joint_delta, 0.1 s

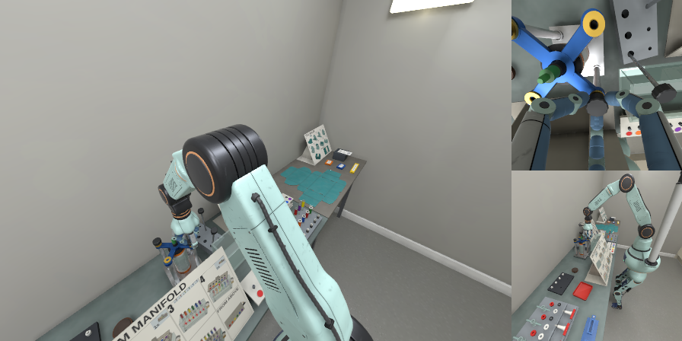R joints 0 27 100 0 47 126, 499 0 214, 0 0 -100, -59 -80 0, 23, tips 0 -20 146, 17 10 146, -17 10 146. Torso joints 309. Base. Camera 29 143 804, 57 -63 -53, -74 -67 0

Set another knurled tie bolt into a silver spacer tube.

R499501499501500760485t500512495i483491491m517490491 B500500500
